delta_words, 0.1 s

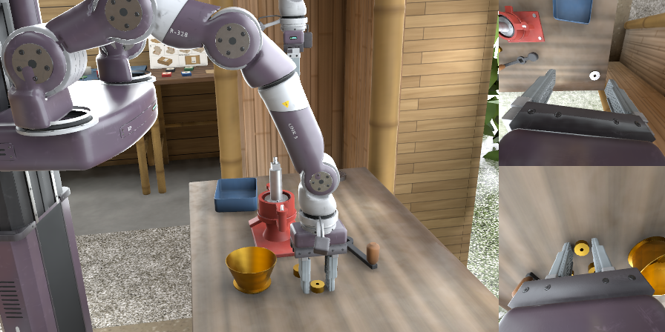R 104 539 801, -1 100 1, -99 -1 -12, 37. L 104 234 1272, 0 100 0, 8 0 100, 94. Base. Camera 552, -2 35 94, 100 5 0

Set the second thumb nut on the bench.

R up 2 tipaway 0 L right 0 B500500500
